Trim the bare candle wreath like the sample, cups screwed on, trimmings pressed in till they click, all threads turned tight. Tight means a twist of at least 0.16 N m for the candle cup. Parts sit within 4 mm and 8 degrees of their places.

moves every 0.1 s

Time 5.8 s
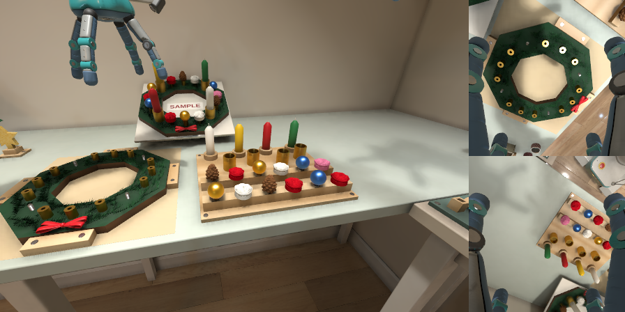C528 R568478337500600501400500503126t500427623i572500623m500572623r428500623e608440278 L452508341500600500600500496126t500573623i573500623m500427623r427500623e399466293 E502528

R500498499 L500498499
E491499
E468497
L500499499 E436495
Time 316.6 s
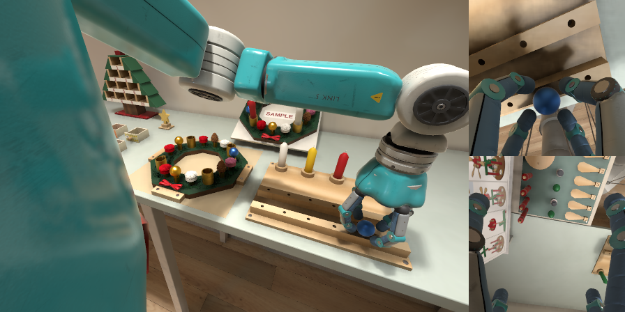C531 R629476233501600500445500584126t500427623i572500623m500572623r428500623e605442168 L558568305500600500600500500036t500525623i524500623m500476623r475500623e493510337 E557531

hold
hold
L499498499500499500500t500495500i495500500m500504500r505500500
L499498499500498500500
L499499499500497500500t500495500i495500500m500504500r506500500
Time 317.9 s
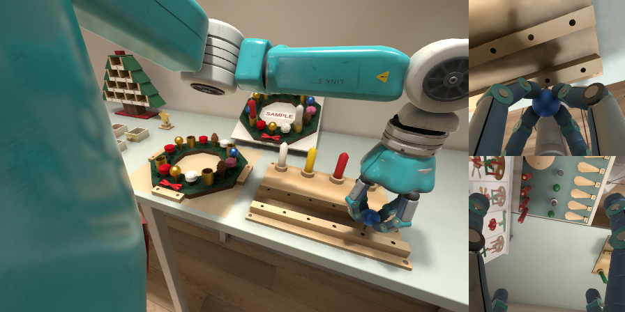C531 R630476233501600500445500584126t500427623i572500623m500572623r428500623e605442168 L558560305500600500600500507020t500516623i517500623m500482623r483500623e493507339 E557531

L471481517500496500500
L458487524500493500500r519500490
L452491528500492500500
L449494529500492500500
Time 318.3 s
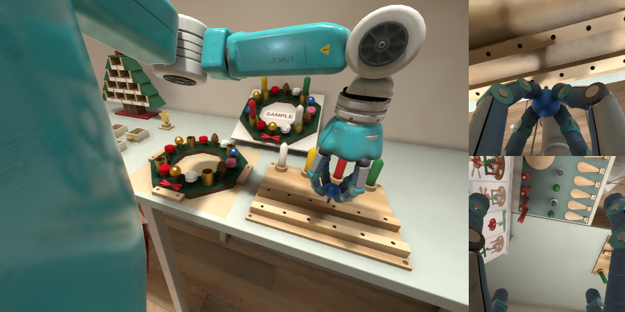C531 R629476233500600500445500584126t500427623i572500623m500572623r428500623e605442168 L542554315500600500599500516020t500516623i517500623m500482622r483500623e477505348 E557531

L449495530500491500500
L449496530500491501500
L449496530500491501500
L449497529500491500500
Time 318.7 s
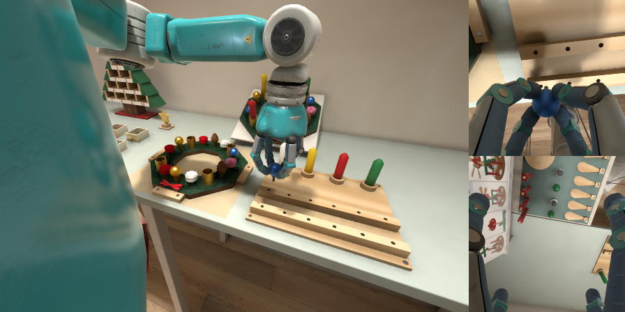C531 R630476233500600500445500584126t500427623i572500623m500572623r428500623e605442168 L522553327500600500596500527020t500516623i517500623m500482622r483500623e451498354 E557531

L449497530500492500500
L449498530500492500500
L449498530500491500500
L450498530500491501500
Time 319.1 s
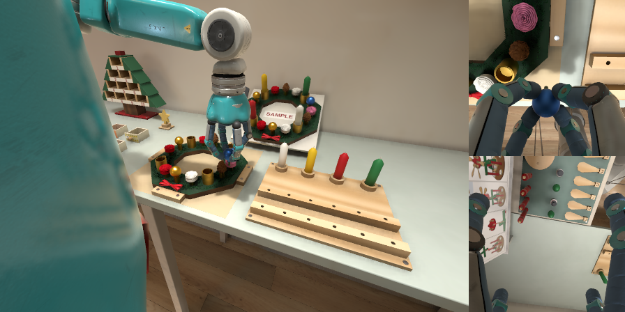C531 R628477233500600500445500583126t500427623i572500623m500572623r428500623e604443167 L496553342501600500591500542020t500516623i517500623m500482622r483500623e425483352 E557531

L450498530500491501500
L449498530501491500500
L449499530501492500500
L450499529500492500500
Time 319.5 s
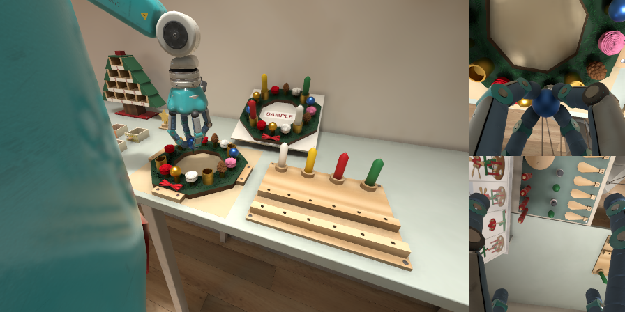C531 R628477233501600500445500583126t500427623i572500623m500572623r428500623e604443167 L474553355500600500584500554020t500516623i517500623m500482622r483500623e414459345 E557531

L453499528500491500500
L459499525500491500500
L466499521500491500500
L474499515501493500500
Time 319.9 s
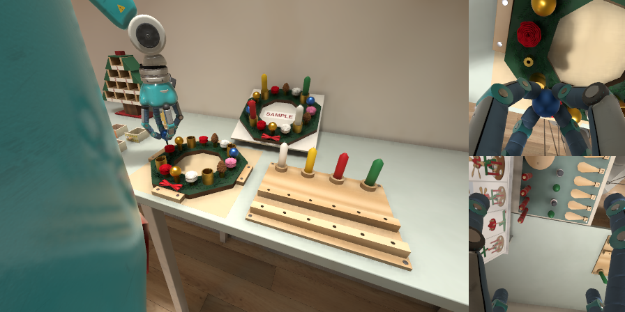C531 R629476233501600500445500584126t500427623i572500623m500572623r428500623e605442168 L458553367500600500577500564020t500516623i517500623m500482622r483500623e417444342 E557531

L482499510501495500500
L490499505500497500500
hold
hold
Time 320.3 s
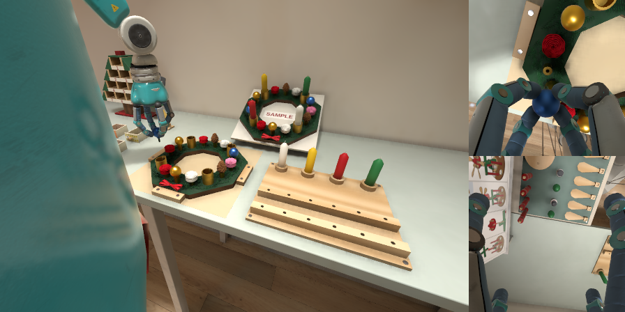C531 R629476233501600500445500584126t500427623i572500623m500572623r428500623e605442168 L453553370500600500573500568020t500516623i517500623m500482622r483500623e417442341 E557531

L500499499
hold
hold
L500510499
L500520499
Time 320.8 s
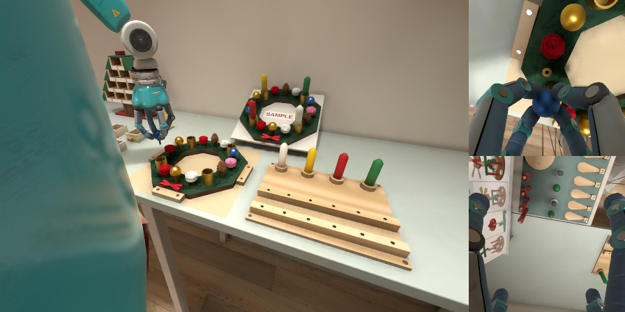C531 R630476233501600500445500584126t500427623i572500623m500572623r428500623e605442168 L453556370500600500573500568020t500516623i517500623m500482622r483500623e417444342 E557531

L500524500
L500522500
L500516499
L500509499
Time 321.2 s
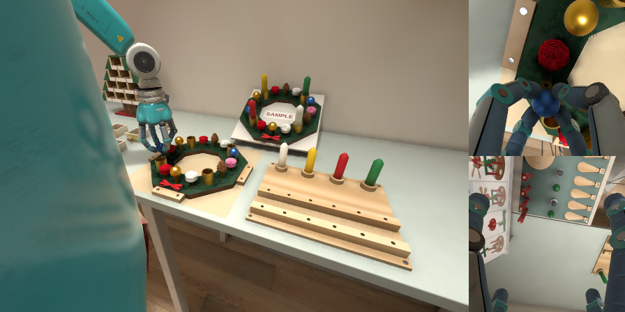C531 R628477233501600500445500583126t500427623i572500623m500572623r428500623e604443167 L451565369500600500573500568020t500516623i517500623m500482622r483500623e413455343 E557531

L499503500
hold
hold
hold
L500500500
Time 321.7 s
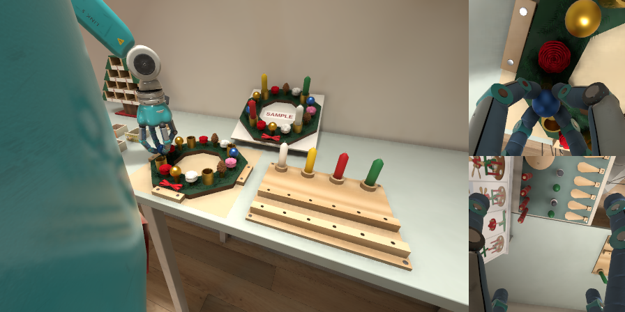C531 R629476233501600500445500584126t500427623i572500623m500572623r428500623e605442168 L453565370500600500573500568020t500516623i517500623m500482622r483500623e414456345 E557531

L500501500
L499503499
L499503499
L499503500
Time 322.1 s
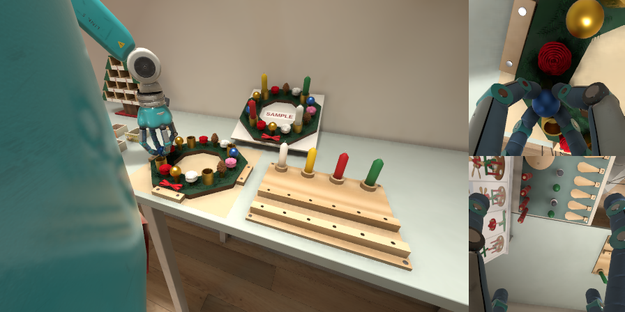C531 R629476233501600500445500584126t500427623i572500623m500572623r428500623e605442168 L453567370500600500573500568020t500516623i517500623m500482622r483500623e414457345 E557531

L500504500
L500504499
L499504499t500489495m499516492
L499504499
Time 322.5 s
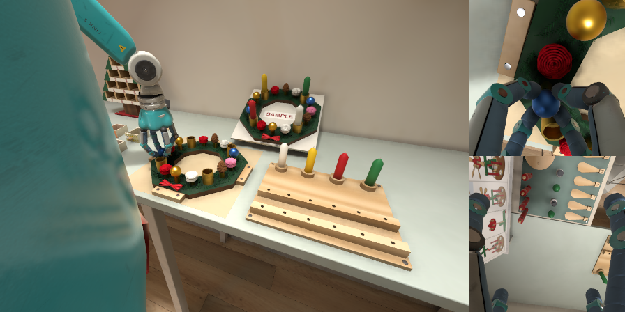C531 R629478235501600500444500583126t500427623i572500623m500572623r428500623e605444169 L452569370500600501573499569020t500516623i517500623m500482622r483500623e412460345 E557531

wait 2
L499502499t500492496i486500493m499512494r514500493
L499500499t500497499i495500498m500504498r505500498
L499499499t500501500i501500500m500499500r499500500
L499497499t500502500i502500500m500498500r498500500
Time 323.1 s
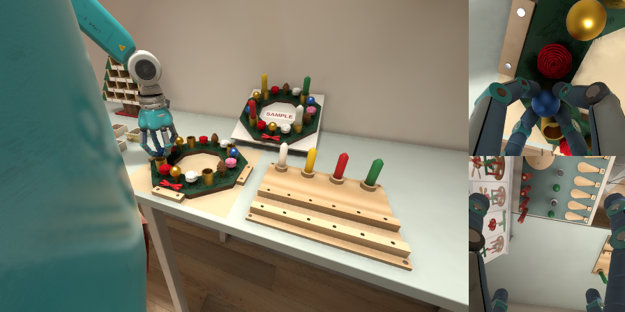C531 R629476233501600500445500584126t500427623i572500623m500572623r428500623e605442168 L453568370500600500573500568023t500517623i519500623m500481623r482500623e414459345 E557531

L499492499t500503500i503500500m500497500r497500500
L500486499t500503500
L503478499i502500500m500499500
L509472498t500502500r498500500
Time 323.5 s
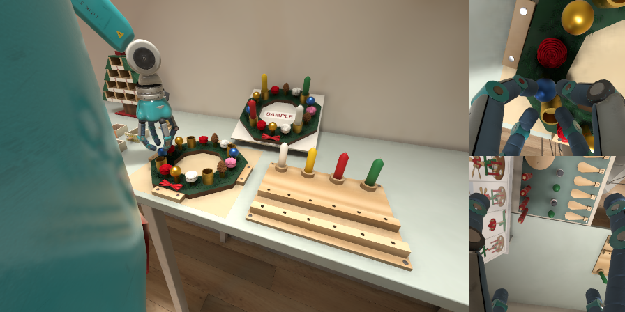C531 R628477233501600500445500583126t500427623i572500623m500572623r428500623e604443167 L452562369500600500573500568029t500521623i521500623m500479622r480500623e413454343 E557531

L521470496
L533471494500501500500t500501500i501500500m500500501
L545474492m500499501
L554478490499501500500
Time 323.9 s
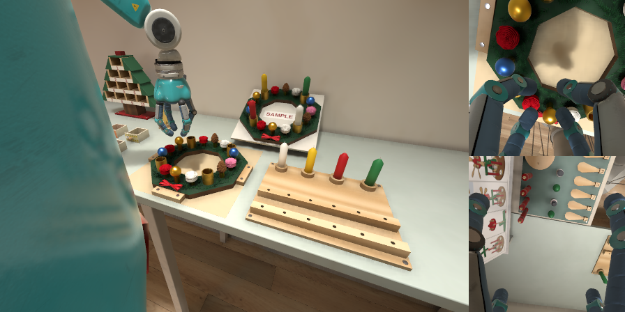C531 R629476233501600500445500584126t500427623i572500623m500572623r428500623e605442168 L471549367500600500574500567030t500522623i522500623m500478623r478500623e416451344 E557531

L558483490
L559486489500501500500e518555519
Re500501500 L560489489e531552519
L560491489500501500500
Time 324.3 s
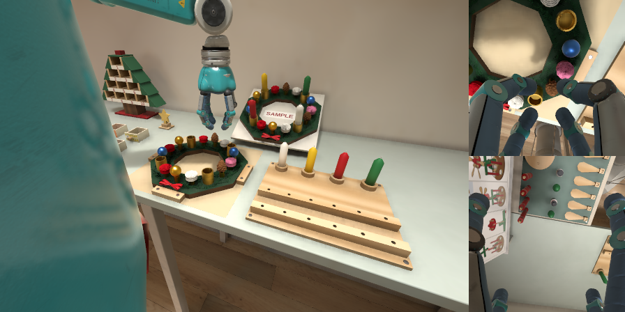C531 R628476233501600500445500583126t500427623i572500623m500572623r428500623e604443167 L495544361500600500575500566031t500522623i522500623m500478623r478500623e422473351 E557531

L560492489
L560494489500501500500
L560495488
L560495488500501500500
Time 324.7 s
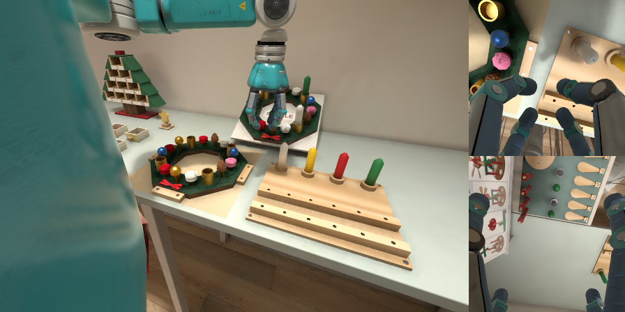C531 R630476233501600500445500584126t500427623i572500623m500572623r428500623e605442168 L523541357500600500576500565031t500522623i522500623m500478623r478500623e448488356 E557531

L560496488
L560498489500501499500
L559499489
L556498489501501499500
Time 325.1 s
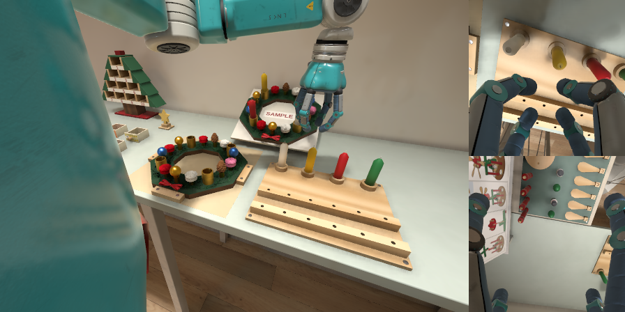C531 R630476233501600500445500584126t500427623i572500623m500572623r428500623e605442168 L550541352500600499577501564031t500522623i522500623m500478623r478500623e474493353 E557531

L548498490
L539499492500501500500
L529500495500501500500
L520500496
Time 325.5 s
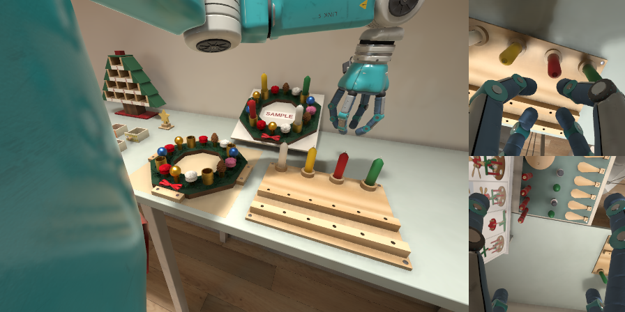C531 R629476233501600500445500584126t500427623i572500623m500572623r428500623e605442168 L566541349499600500578501563031t500522623i522500623m500478623r478500623e493492346 E557531

L509499498
hold
L499498500
hold
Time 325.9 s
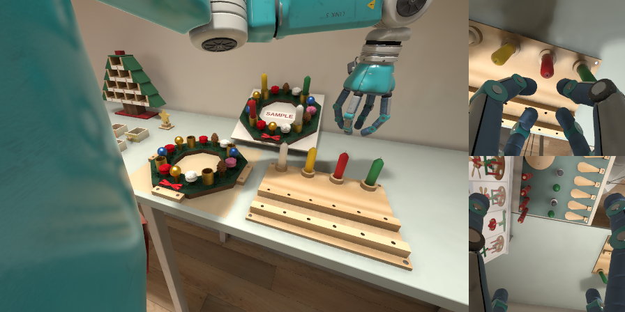C531 R629476233501600500445500584126t500427623i572500623m500572623r428500623e605442168 L568541348500600500578500563031t500522623i522500623m500478623r478500623e495492345 E557531

L499501499
L499510499
L499521499
L499531500
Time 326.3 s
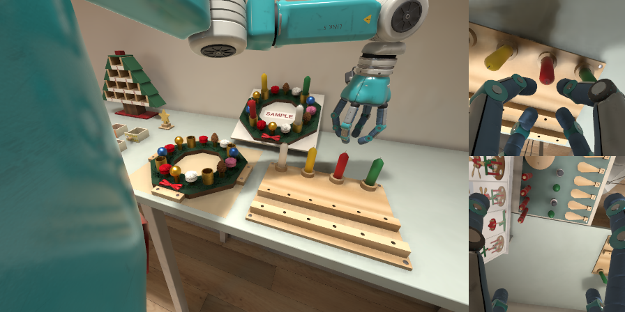C531 R629476233501600500445500584126t500427623i572500623m500572623r428500623e605442168 L568548348500600500578500563031t500522623i522500623m500478623r478500623e495494344 E557531

L499537500
L499535500
L499528499
L499519499
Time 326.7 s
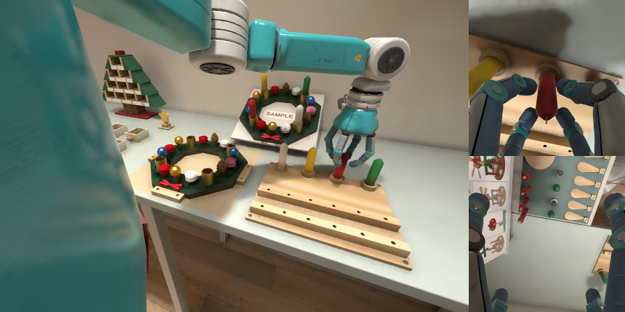C531 R629476233501600500445500584126t500427623i572500623m500572623r428500623e605442168 L568562348500600500578500563031t500522623i522500623m500478623r478500623e496500341 E557531

L499512499
hold
hold
hold
hold
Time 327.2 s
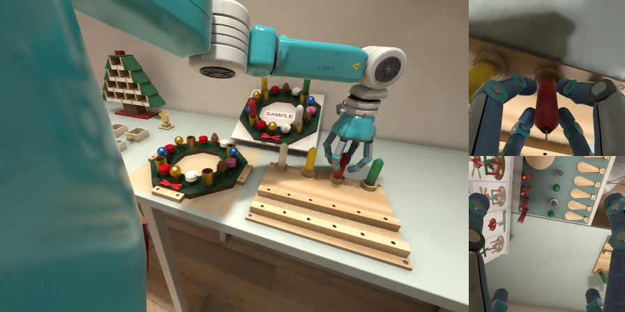C531 R629476233501600500445500584126t500427623i572500623m500572623r428500623e605442168 L568565348500600500578500563031t500522623i522500623m500478623r478500623e496502340 E557531

L499499500500502500500t500496500i495500500m500505500r505500500
L499499500500503500500t500495500
L500498499500503500500t500495500i495500500m500506500r506500500
L500498499500503500500t500495500i494500500m500506500r506500500
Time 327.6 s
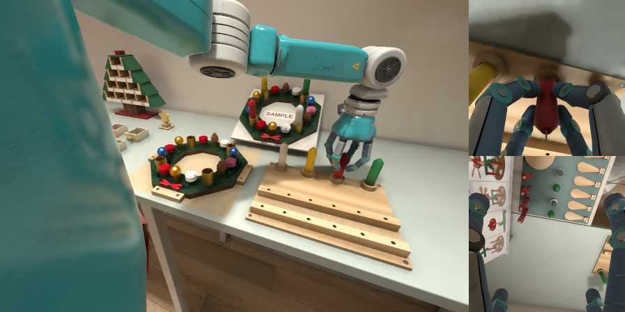C531 R629476233501600500445500584126t500427623i572500623m500572623r428500623e605442168 L568565348500600500580500560020t500517623i517500623m500483624r483500624e496502340 E557531

L499498499500503500500t500495500i494500500m500506500r506500500
L499497499500503499500t500495500i494500500m500506500r506500500
L499493500t500497498i495500497m500506497r506500497
L499487500500500500500t500492495i488500493m500513493r513500493
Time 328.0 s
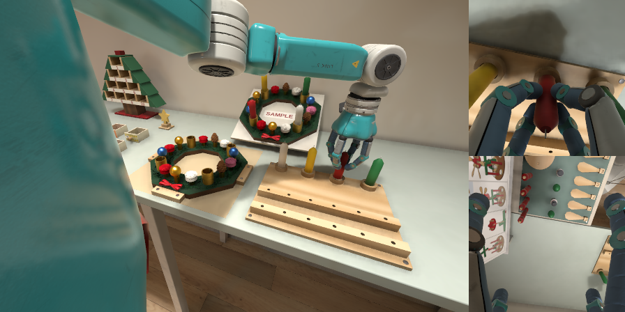C531 R629476233501600500445500584126t500427623i572500623m500572623r428500623e605442168 L568563348500600500582500557016t500515624i515500624m500485624r486500624e496501341 E557531

L500477500t500488492i482500488m500519488r519500488
L497470499t500488493i481500489
L484469496i482500490
L468473492e467497518
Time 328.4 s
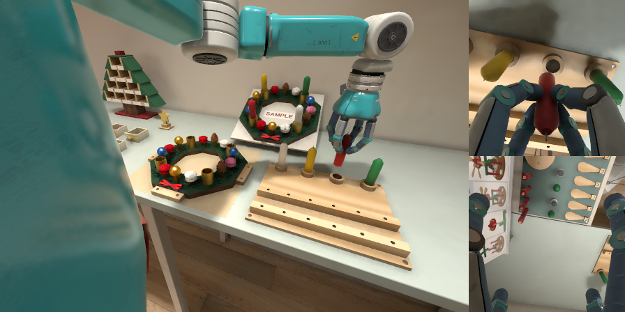C531 R629476233500600500445500584126t500427623i572500623m500572623r428500623e605442168 L563551347500600500582500557014t500514623i514500623m500486623r487500623e492497345 E557531

L452478491e454502520
L443483491500499500500e446499520
L438488491
L437491493
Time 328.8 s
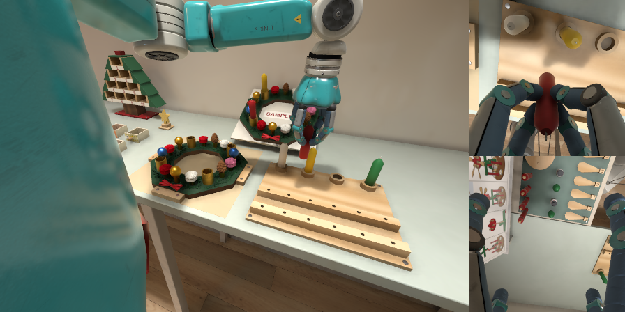C531 R630476233500600500445500584126t500427623i572500623m500572623r428500623e605442168 L538545344501600501581499558014t500514623i514500623m500486623r487500623e469496353 E557531

L438493496
L438494499499499500500
L437495501
L437495503
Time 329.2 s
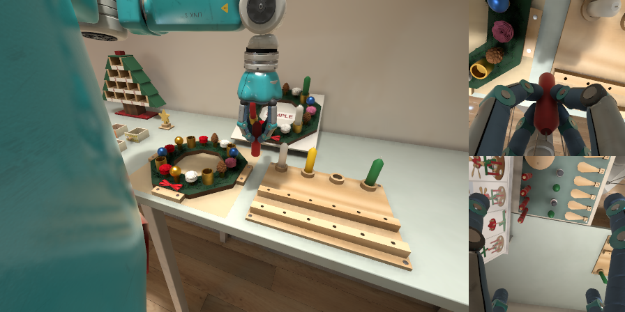C531 R629476233500600500445500584126t500427623i572500623m500572623r428500623e605442168 L511543344501600500581499559014t500514623i514500623m500486623r487500623e442488356 E557531

L438496506500499501500
L438497509
L439497512
L439497515
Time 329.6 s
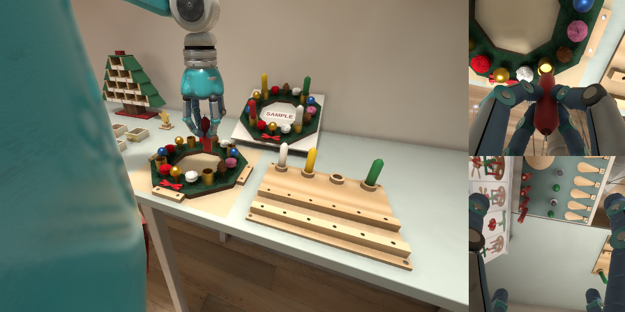C531 R628477233500600500445500583126t500427623i572500623m500572623r428500623e604443167 L482544348500600500580500560014t500514623i514500623m500486623r487500623e417465348 E557531

L441498517
L444499518500499500500
L452498519
L461498517
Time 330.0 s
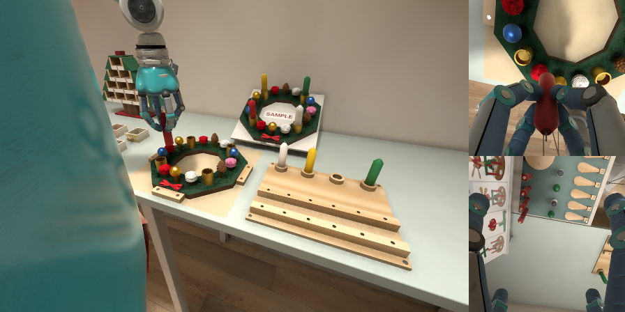C531 R629476233500600500445500584126t500427623i572500623m500572623r428500623e605443168 L462543357500600500580500561014t500514623i514500623m500486623r487500623e419435338 E557531

L471499513
L479499509
L489499504
hold
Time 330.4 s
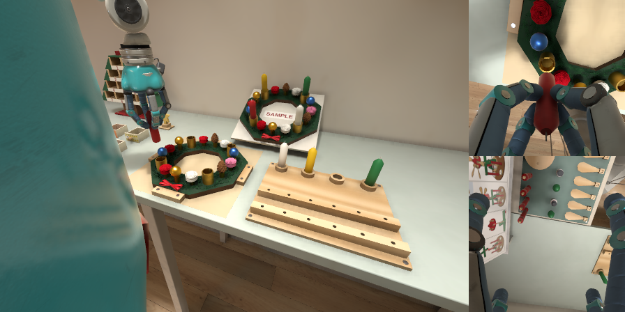C531 R630476233501600500445500584126t500427623i572500623m500572623r428500623e605443168 L455543360500600500580500560014t500514623i514500623m500486623r487500623e419431335 E557531

hold
hold
L499506499500499500500
L499514499
L499521500
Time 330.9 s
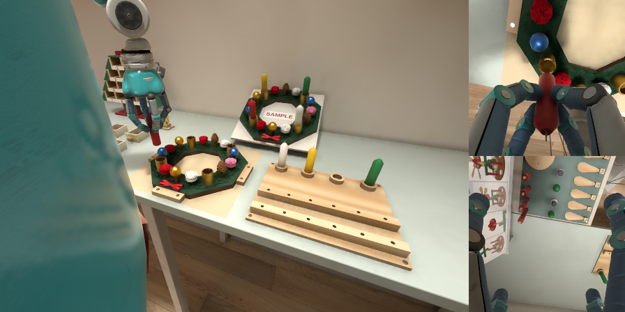C531 R629476233501600500445500584126t500427623i572500623m500572623r428500623e605443168 L454546360500600500579500561014t500514623i514500623m500486623r487500623e419434337 E557531

L499523500
L499521499
L499517499
L500511499
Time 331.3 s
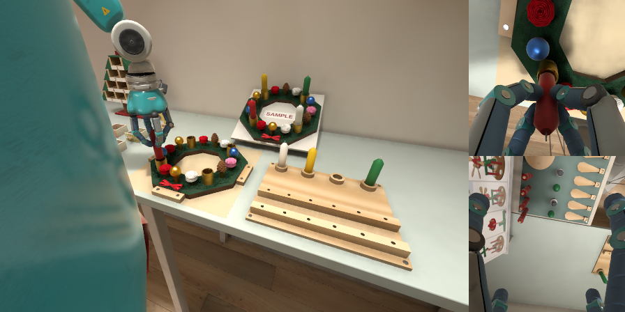C531 R629476233501600500445500584126t500427623i572500623m500572623r428500623e605442168 L454556360500600500579500561014t500514623i514500623m500486623r487500623e417443341 E557531

L500505500
hold
hold
hold
L499500500
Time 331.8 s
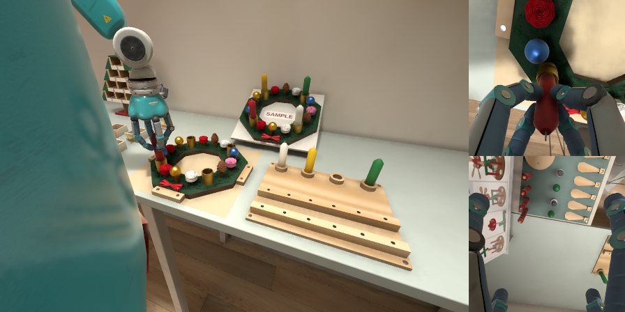C531 R629476233501600500445500584126t500427623i572500623m500572623r428500623e605443168 L454558360500600500579500561014t500514623i514500623m500486623r487500623e417445342 E557531

L499503499
L499504499
L500504500
L500503500
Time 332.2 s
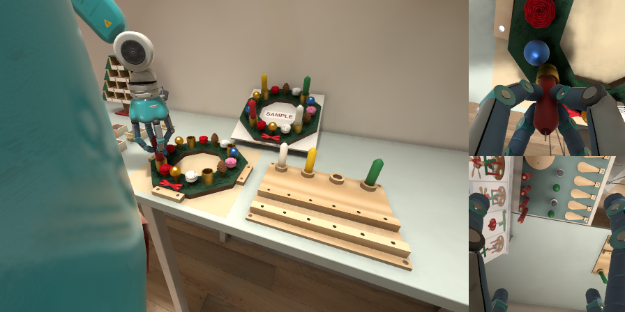C531 R629476233501600500445500584126t500427623i572500623m500572623r428500623e605443168 L454559360500600500579500561014t500514623i514500623m500486623r487500623e416447343 E557531

hold
L499500499
hold
hold
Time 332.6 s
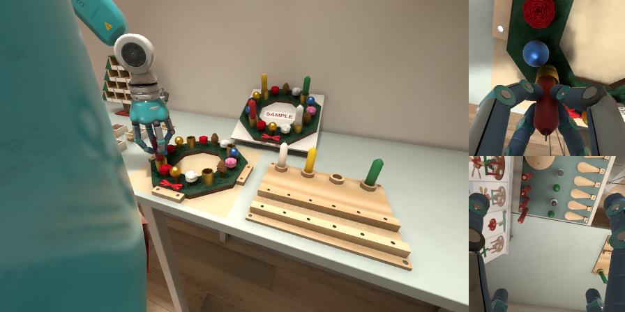C531 R629476233501600500445500584126t500427623i572500623m500572623r428500623e605443168 L454560360500600500579500561014t500514623i514500623m500486623r487500623e416447343 E557531

hold
Lt500493497i489501495m500511494r512501494
L499499500t500499499i498500499m500502499r502500499
L499498500t500501500i501500500m500499500r499500500
L499496500t500502500i502500500m500498500r498500500
L500492500t500503500i503500500m500497500r497500500
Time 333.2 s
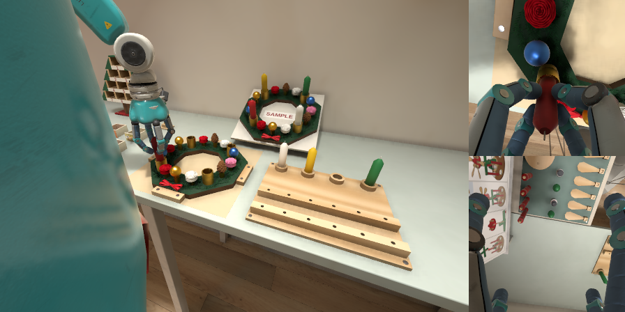C531 R629476233501600500445500584126t500427623i572500623m500572623r428500623e605443168 L454560360500600500579500561018t500516623i516500623m500484624r484500624e416447343 E557531

L501487500t500506500i506500500m500493500r493500500
L502479499500501500500m500494500
L504473499
L517471499500502500500
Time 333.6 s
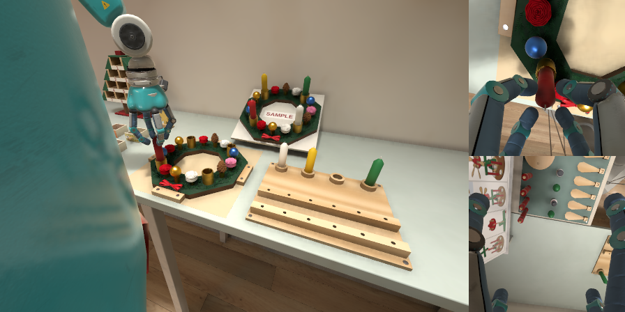C531 R628477233501600500445500583126t500427623i572500623m500572623r428500623e604443167 L453552359500600500579500561030t500521623i521500623m500478623r478500624e416440338 E557531

L531473499500503500500
L544478498500503500500
L553483497500502500500
L557487498500502500500
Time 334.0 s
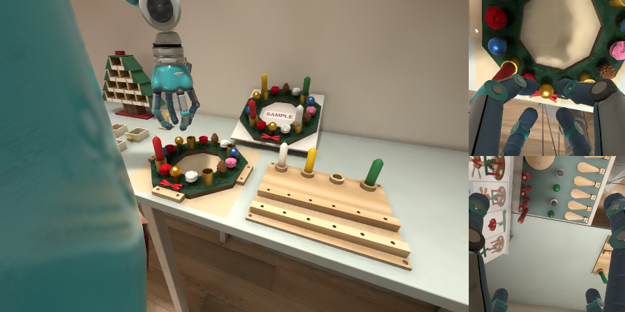C531 R629476233501600500445500584126t500427623i572500623m500572623r428500623e605443168 L474542359500600500582500557031t500522623i522500623m500478623r478500624e417446343 E557531

L557491498500502499500e509572526
L557493498500502500500
L559494497500503500500
L558497496500503500500
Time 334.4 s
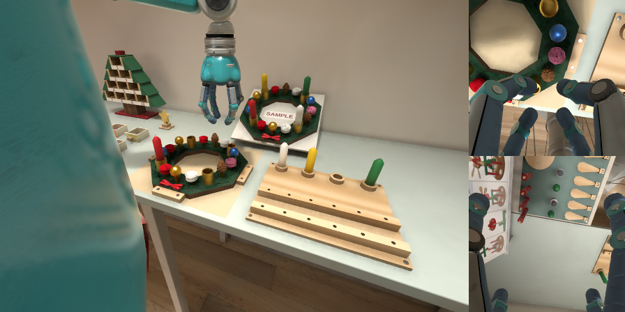C531 R628477233501600500445500583126t500427623i572500623m500572623r428500623e604443167 L498539357500600500584500555031t500522623i522500623m500478623r478500624e425476352 E557531

L558498496500503500500
L558499496500503500500
L558500496500503500500
L557502497501503500500
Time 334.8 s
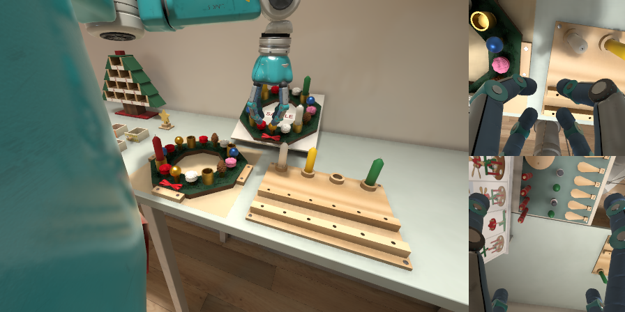C531 R630476233501600500445500584126t500427623i572500623m500572623r428500623e605442168 L525538356500600500586500550031t500522623i522500623m500478623r478500624e453489357 E557531

L554502497501503500500
L547503497500503499500
L538503498500502499500
L527503498501502499500
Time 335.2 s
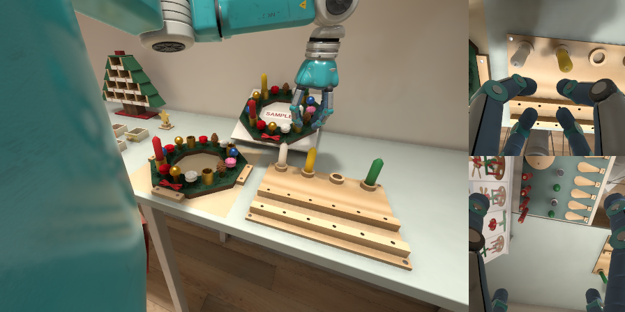C531 R629476233501600500445500584126t500427623i572500623m500572623r428500623e605442168 L546540355500600500588500547031t500522623i522500623m500478623r478500624e474493353 E557531

L518502498
L509500499500501500500
hold
L499499500
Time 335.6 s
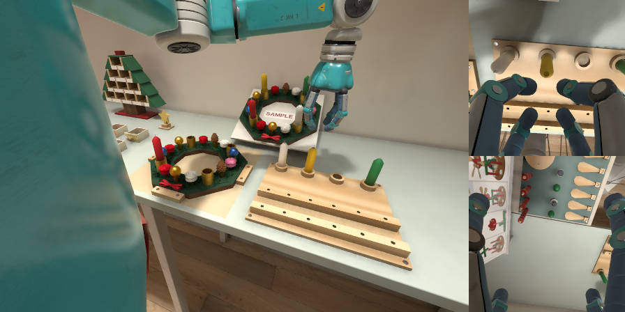C531 R629476233501600500445500584126t500427623i572500623m500572623r428500623e605442168 L552541355500600500589500545031t500522623i522500623m500478623r478500624e479493352 E557531

hold
L499501500
L499510499
L499521499
L499531499
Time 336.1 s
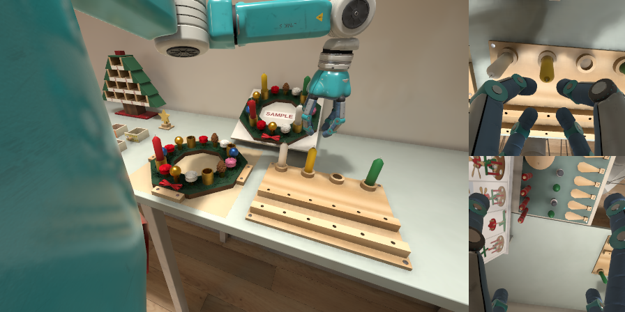C531 R629476233501600500445500584126t500427623i572500623m500572623r428500623e605442168 L552546355500600500589500545031t500522623i522500623m500478623r478500624e479495351 E557531

L500537499
L499535499
L499528500
L499519500
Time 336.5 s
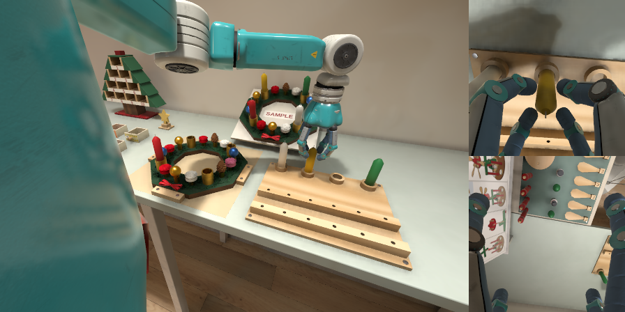C531 R629476233501600500445500584126t500427623i572500623m500572623r428500623e605442168 L552561355500600500589500545031t500522623i522500623m500478623r478500624e480502349 E557531

L499511499
L499505500
hold
hold
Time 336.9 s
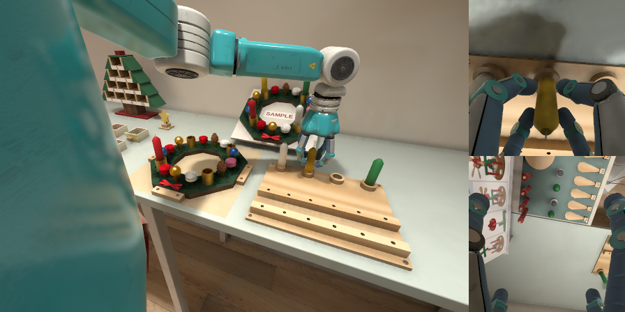C531 R629476233501600500445500584126t500427623i572500623m500572623r428500623e605442168 L552565355500600500589500545031t500522623i522500623m500478623r478500624e480503348 E557531

hold
L499498499500501499500t500495501i494500500m500506500r506500500
L499498499500502499500t500495501
L499498499500503500500t500495500i494500500m500506500r506500500
L500498500500503500500t500493499i494500499m500506499r507500499
